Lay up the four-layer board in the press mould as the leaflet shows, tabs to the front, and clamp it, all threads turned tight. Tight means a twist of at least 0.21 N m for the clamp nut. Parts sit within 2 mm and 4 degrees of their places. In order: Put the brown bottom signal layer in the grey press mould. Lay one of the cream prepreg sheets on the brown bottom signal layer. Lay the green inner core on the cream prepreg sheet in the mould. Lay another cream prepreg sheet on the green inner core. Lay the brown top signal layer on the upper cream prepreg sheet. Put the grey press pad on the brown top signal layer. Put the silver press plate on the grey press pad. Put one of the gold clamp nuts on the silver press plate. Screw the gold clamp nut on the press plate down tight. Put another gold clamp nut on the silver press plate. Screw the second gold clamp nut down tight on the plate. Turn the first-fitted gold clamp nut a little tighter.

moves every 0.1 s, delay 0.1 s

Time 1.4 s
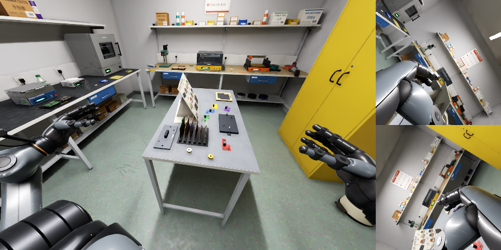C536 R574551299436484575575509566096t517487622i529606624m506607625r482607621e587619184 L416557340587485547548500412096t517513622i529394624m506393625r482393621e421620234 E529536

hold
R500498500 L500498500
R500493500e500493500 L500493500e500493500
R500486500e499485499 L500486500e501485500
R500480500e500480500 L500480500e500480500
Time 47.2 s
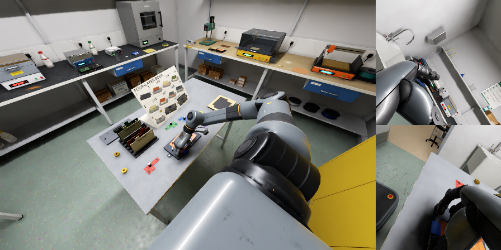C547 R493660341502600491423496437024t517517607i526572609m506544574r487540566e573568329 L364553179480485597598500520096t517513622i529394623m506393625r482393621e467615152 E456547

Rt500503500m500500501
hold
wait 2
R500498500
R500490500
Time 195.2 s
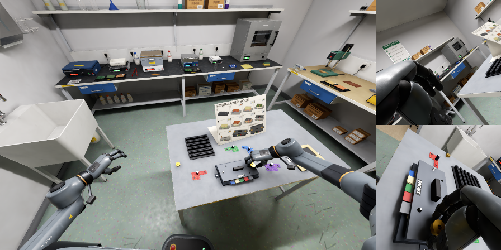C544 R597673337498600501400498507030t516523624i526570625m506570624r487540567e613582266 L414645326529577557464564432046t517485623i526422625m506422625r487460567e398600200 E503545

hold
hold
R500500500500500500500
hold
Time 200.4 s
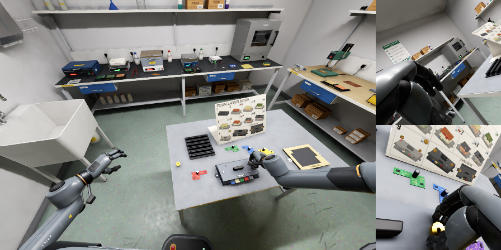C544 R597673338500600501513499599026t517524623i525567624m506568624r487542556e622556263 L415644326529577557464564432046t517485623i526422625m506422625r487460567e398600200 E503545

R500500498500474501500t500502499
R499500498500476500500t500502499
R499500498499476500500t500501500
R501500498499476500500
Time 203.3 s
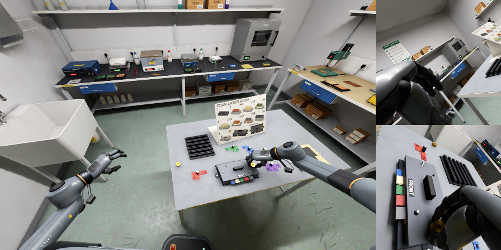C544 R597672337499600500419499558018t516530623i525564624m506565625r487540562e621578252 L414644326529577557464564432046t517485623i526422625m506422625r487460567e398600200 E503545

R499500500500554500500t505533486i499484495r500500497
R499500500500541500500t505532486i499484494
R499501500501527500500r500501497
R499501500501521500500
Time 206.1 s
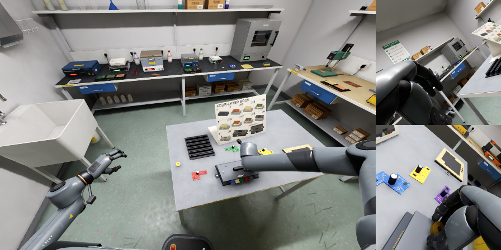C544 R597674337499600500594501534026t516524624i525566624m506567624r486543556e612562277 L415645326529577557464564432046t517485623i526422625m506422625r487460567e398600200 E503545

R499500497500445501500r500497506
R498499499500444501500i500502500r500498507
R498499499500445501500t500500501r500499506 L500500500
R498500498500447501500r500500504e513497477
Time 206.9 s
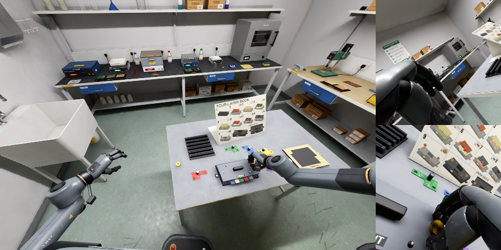C544 R596673337499600500490499600030t517523624i526569624m506570625r487540566e623560259 L415645326529577557464564432046t517485623i526422625m506422625r487460567e398600200 E503545

R501500498499478500500
R502500498500478500500
R501499499500476501500
R501500499500467501500
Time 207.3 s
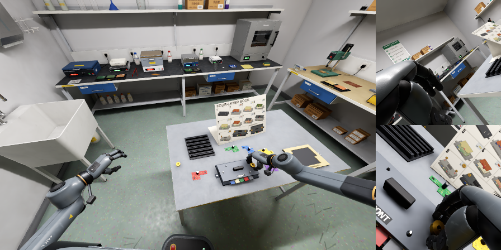C544 R597673337499600500457500590029t517523624i526569624m506570625r487540566e624571249 L415645326529577557464564432046t517485623i526422625m506422625r487460567e398600200 E503545

R500499501500455500500
R501500500500449500500
R500499501500447501500
R500499501500453501500
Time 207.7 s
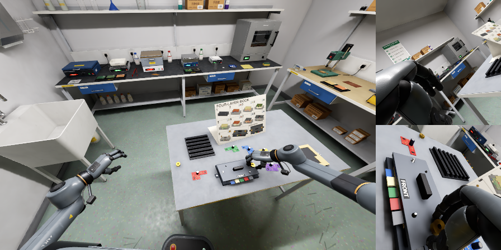C544 R597673336499600501407498538029t517523624i526569624m506570625r487540566e618581256 L415645326529577557464564432046t517485623i526422625m506422625r487460567e398600200 E503545

R500499501500460500500
R500499501499474499500
R499499501499489499500
R500499500
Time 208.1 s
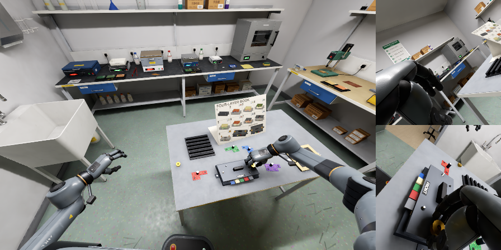C544 R597673336498600501400498498029t517523624i526569624m506570625r487540566e612584266 L415645326529577557464564432046t517485623i526422625m506422625r487460567e398600200 E503545

hold
hold
hold
Rt500505500i500498501m500496500
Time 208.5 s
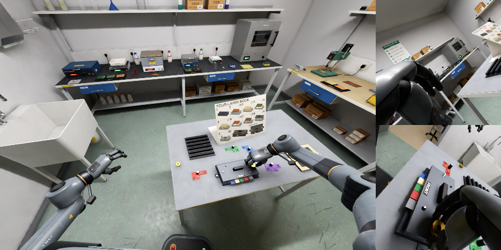C544 R597673337498600500400498498029t517523624i526569624m506570625r487540566e611583267 L415645326529577557464564432046t517485623i526422625m506422625r487460567e398600200 E503545

R501500500t500506500i499492501m500495500
Ri499491500m500494500
Rt500505500m500499500
Rt501506498m500496498
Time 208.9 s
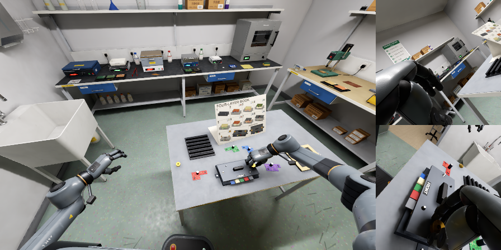C544 R597673337498600500400498498021t517528624i525564625m506566625r487540566e611583267 L415645326529577557464564432046t517485623i526422625m506422625r487460567e398600200 E503545

R501500500500503499500t502519494i499490497m500491496r500500498
R500500500500516499500t503529488i499484494m500485493r500500497
R500500499501530500500
R499500500501543500500t503528489i499484494m500485494r500500497
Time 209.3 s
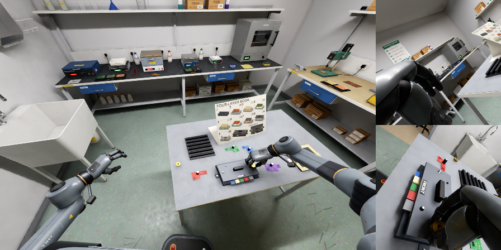C544 R597673336499600500402499522017t516530623i525563625m506565624r487541564e616582260 L415645326529577557464564432046t517485623i526422625m506422625r487460567e398600200 E503545

R499500500501552500500t504529488i499484494m500484493r500500497
R499500500501555500500t505533486i499483494m500483493
R500500501500553500500t505532486r500500497
R500500501501539500500
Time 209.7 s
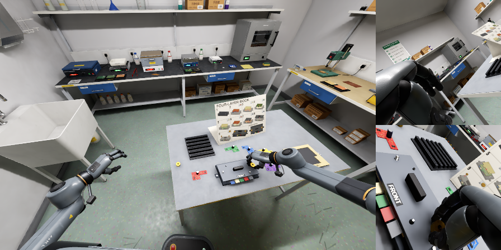C544 R597673337500600500448500585017t516531623i525562625m506565624r487541561e624574248 L415645326529577557464564432046t517485623i526422625m506422625r487460567e398600201 E503545

R500500500501526500500t505531487r500501497
R500500501500520500500t505530488i499484494m500484493
R499500501500519501500
R500499501500520501500t505528489i499485495m500485494r500501498e494472526
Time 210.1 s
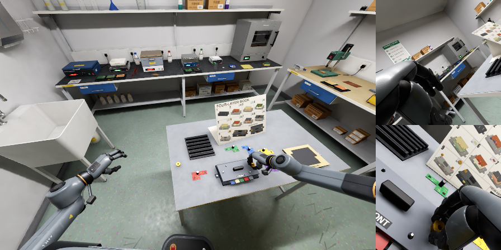C544 R596673337499600501481499598017t516530623i525562625m506565624r487541558e624562256 L415645326529577557464564432046t517485623i526422625m506422625r487460567e398600200 E503545

R500500501500521500500i499486495
R500500501500525499500t505527490r500501499
R500499502500536499500t504526490i499487495m500486494
R500500502500547499500e488500522
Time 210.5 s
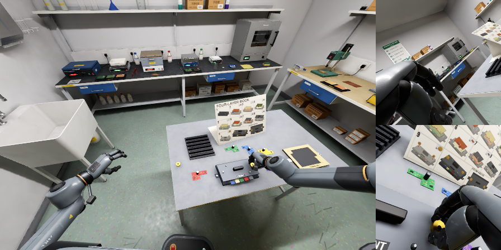C544 R596673337498600501524499597017t517530623i525562625m506565624r486542557e620555266 L415645326529577557464564432046t517485623i526422625m506422625r487460567e398600200 E503545

R501500501499552499500
R501500501499555500500i499488496m500488495
R501500501500556499500i499487496m500487495e481514524
R501500501500555499500t503527490
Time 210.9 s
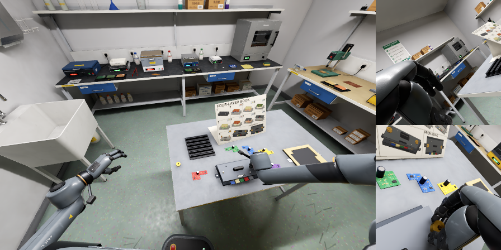C544 R597674337499600501587501549017t517530623i525562625m506565624r486543557e614560275 L415645326529577557464564432046t517485623i526422625m506422625r487460567e398600200 E503545

R502500500500555500500i499486495e477516524 L501500500
R501500500500553500500
R501500500499546500500
R500500499499537500500t503525491i499488496
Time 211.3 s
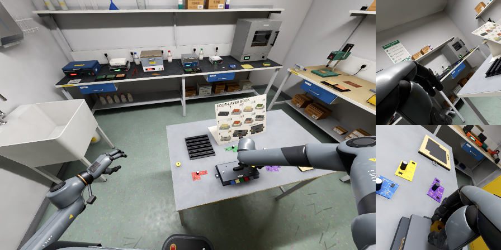C544 R597674337499600501596501472017t516530623i525562625m506565625r486543557e605567283 L415645326529577557464564432046t517485623i526422625m506422625r487460567e398600200 E503545

R500500499500520500500
R499500499
hold
hold
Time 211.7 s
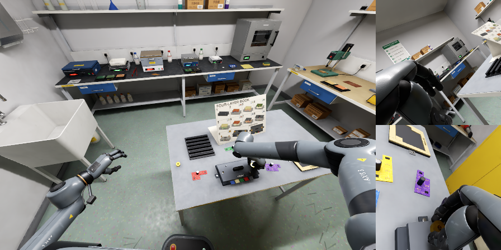C544 R597674337499600501590501456017t516530623i525562625m506565625r486543557e603569284 L415645326529577557464564432046t517485623i526422625m506422625r487460567e398600200 E503545

R500500500t502517495i499492498m500491497
R501500500500498499500t501505499i500498499m500497499
R500500500500486499500t500499500i500501500m500501500e504493498
R500500500500470500500t500499500i500502500
R500500500500457501500t500499500i500502500m500502500
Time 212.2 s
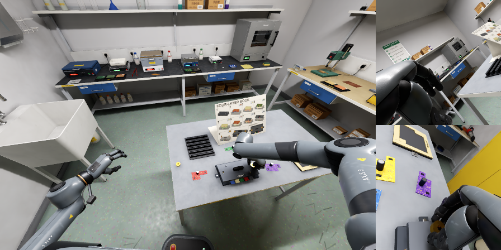C544 R597674337500600501595500470020t517528624i525563625m506566625r486543557e605566283 L415645326529577557464564432046t517485623i526422625m506422625r487460567e398600200 E503545

R499500499500449501500t499498500i500502500m500503500e520483484 L500499499
R499500498500446500500t499496500i501506500m500506500r500499502 L500499499
R499500498500445500500m500504500r500499505
R499500498500444501500m500501500r500498506e520486476
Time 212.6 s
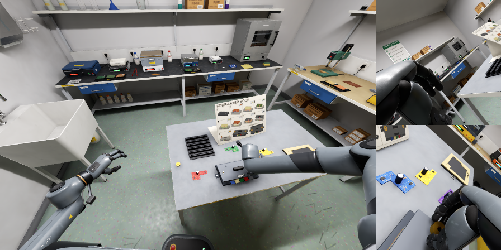C544 R597674338500600500590500544028t517524624i525567625m506570625r487542558e614560275 L415645326529577557464564432046t517485623i526422625m506422625r487460567e398600200 E503545

R499500499500445501500r500498506
R499500500500445501500t501500500r500499505
R499500498500447501500t500501500r500500504
R500500497500460500500
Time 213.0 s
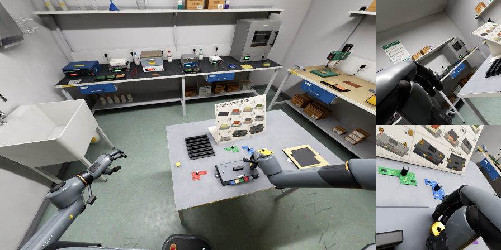C544 R596674338499600501527500596030t517523624i526570625m506570625r487540565e621557264 L415645326529577557464564432046t517485623i526422625m506422625r487460567e398600200 E503545

R502500497500473500500
R501499499500478501500
R500500500499479501500
R501501499499479500500
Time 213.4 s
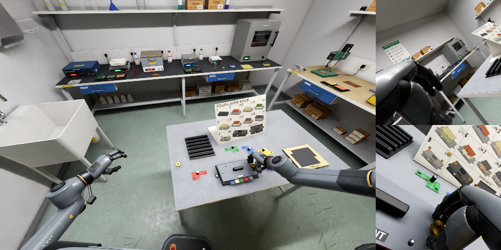C544 R596674337500600501485499599029t516524624i526570625m506570625r487540566e624563256 L415645326529577557464564432046t517485623i526422625m506422625r487460567e398600200 E503545

R502500499500479500500
R502499500500478501500
R501499500500467501500
R500499500500454500500
